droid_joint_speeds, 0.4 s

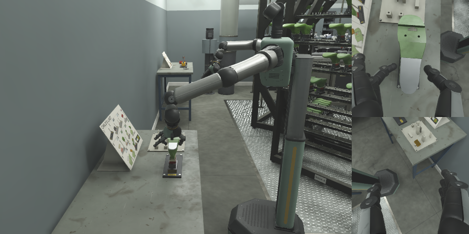R joints 95 78 -95 110 -60 27 141, 498 -284 332, 13 61 -78, 98 -20 1, 126, tips 0 -75 145, 23 74 147, 0 74 147, -23 74 147. L joints 73 58 -95 38 -71 41 87, 543 538 153, 16 -49 -85, -97 -26 -3, 59, tips 0 39 145, 23 -95 135, 0 -38 146, -23 -95 135. Torso joints 926. Base. Camera 98 1875 773, 29 -90 -32, -95 -30 -1

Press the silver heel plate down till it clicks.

[0.00, 0.00, 0.00, 0.00, 0.00, 0.00, 0.00, 0.00, 0.000, 0.000, 0.000, 0.000, 0.000, 0.000, 0.000, 0.000, 0.000, 0.000, 0.000, 0.000, 0.24, -0.46, -1.25, -0.70, 0.51, 1.11, 0.32, 0.53, 0.000, 0.000, 0.000, 0.000, -0.006, -0.005, 0.000, 0.002, 0.000, 0.000, -0.005, -0.004, -0.001, 0.000, 0.000, 0.000]
